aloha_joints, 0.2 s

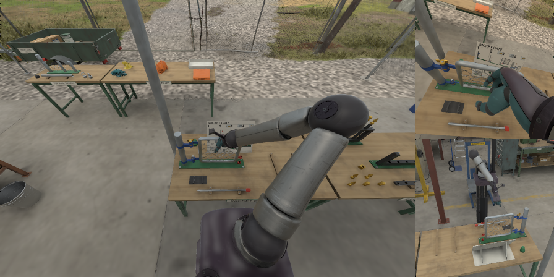R joints 35 43 49 120 71 -20 -58, 515 99 1191, -5 37 -93, 96 -23 -14, 27, tips 15 18 124, 15 75 125, 6 44 74, -10 40 66, -22 39 59. Torso joints 985. Base. Head 0 50. Camera 19 155 1867, 64 0 -77, 0 -100 0
[0.607, 0.744, 0.849, 2.090, 1.239, -0.357, -1.021, 0.28, 0.015, 0.018, 0.124, 0.015, 0.075, 0.125, 0.006, 0.044, 0.074, -0.010, 0.040, 0.066, -0.022, 0.039, 0.059, 0.985, 0.000, 0.000, 0.000, -0.001, 0.873]

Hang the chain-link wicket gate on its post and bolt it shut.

[0.851, 0.983, 0.872, 2.119, 0.839, -0.302, -0.919, 0.28, 0.015, 0.018, 0.124, 0.015, 0.075, 0.125, 0.006, 0.044, 0.075, -0.009, 0.040, 0.066, -0.021, 0.039, 0.059, 0.986, 0.000, 0.000, 0.000, 0.001, 0.874]
